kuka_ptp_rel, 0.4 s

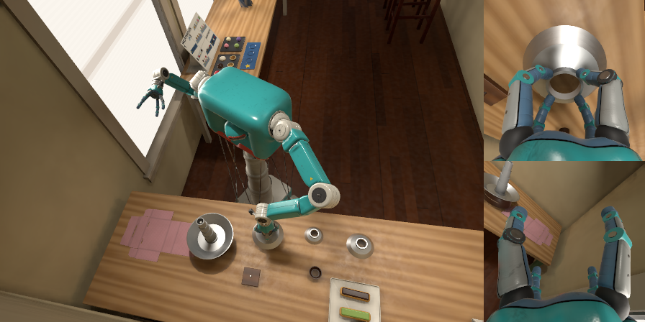R joints -19 33 66 140 -71 75 -111, 271 -424 447, 85 51 -17, 51 -86 -2, 126, tips 0 -73 123, 72 0 123, 0 72 123, -72 0 123. L joints 50 76 -85 117 -113 59 -78, 330 365 80, 0 0 -100, -72 -69 0, 50, tips 0 32 123, 31 0 123, 0 -31 123, -32 0 123. Torso joints 586. Base. Camera 662 759 1456, -34 -46 -82, -65 74 -15

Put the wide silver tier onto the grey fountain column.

L: PTP_REL {A1 0.18, A2 0.13, A3 0.13, A4 0.16, A5 0.25, A6 0.21, A7 -0.05}
L: GRIP(34.9)
L: SET_thumb({thumb_x 0.0, thumb_y 0.9, thumb_z 1.1})
L: SET_index({index_x 0.3, index_y 0.0, index_z 1.1})
